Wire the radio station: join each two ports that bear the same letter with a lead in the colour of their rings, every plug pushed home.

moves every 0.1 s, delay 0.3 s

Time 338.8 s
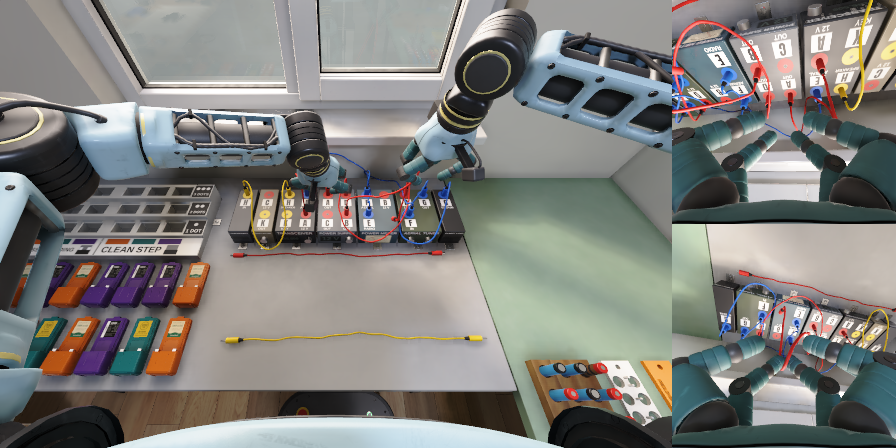C553 R540584334495598521403500476032t519476609i519524609m481507630r481493630e605536278 L493610358510588547402501518032t519524609i519476609m481484631r481516631e422541297 E500553

R508531473
R505533475
R500534477
R494535478
R488535481
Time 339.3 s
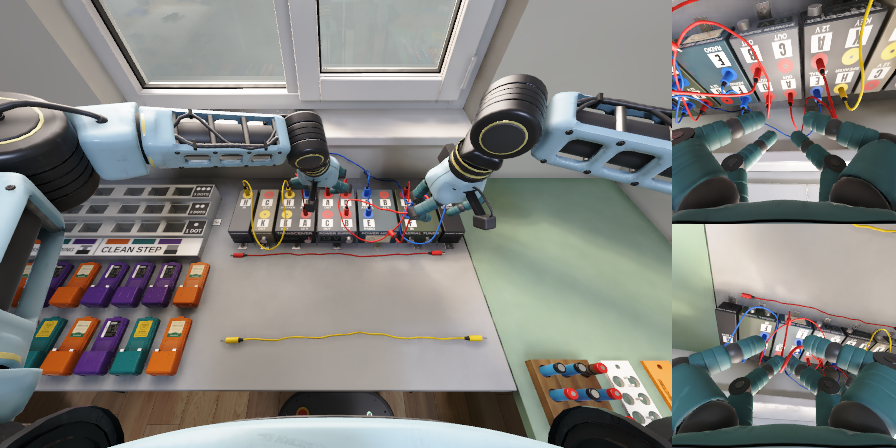C553 R545595323495598521403500476032t519476609i519524609m481507630r481493630e613541271 L493610358510588547402501518032t519524609i519476609m481484631r481516631e422541297 E500553

R483534483
R479533486e489508516
R476532488
R474531489
R472530490
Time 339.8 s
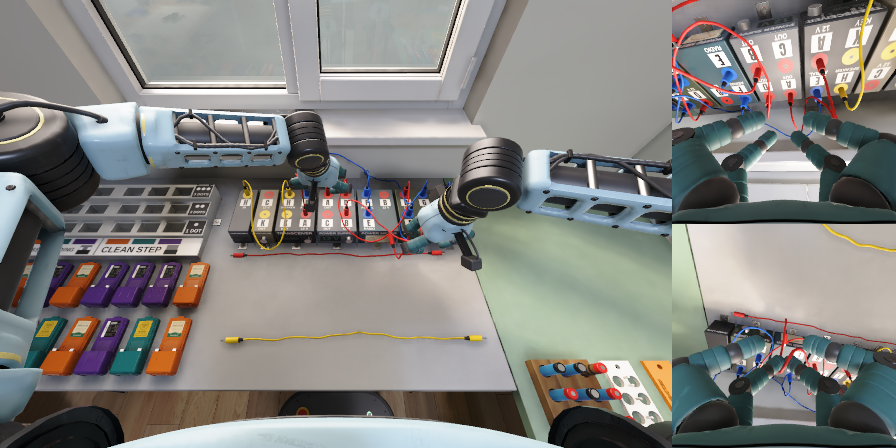C553 R542610315495598520403500476032t519476609i519524609m481507630r481493630e613546271 L493610358510588547402501518032t519524609i519476609m481484631r481516631e422541297 E500553

R471530490
R470529491
R469528491
R469527492
R468527492
